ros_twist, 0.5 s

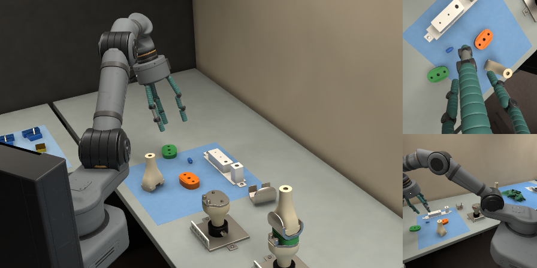R 634 111 165, -3 -33 -94, -52 -80 30, 74. Base. Camera -870 -928 1081, 75 46 -47, 50 -86 -5

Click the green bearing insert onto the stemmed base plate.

twist: {linear: {x: 0.112, y: 0.105, z: -0.156}, angular: {x: 0.54, y: 0.00, z: 0.24}}
gripper: {position: 0.074}
cmd_vel: {linear: {x: 0.000, y: 0.000}, angular: {z: 0.000}}
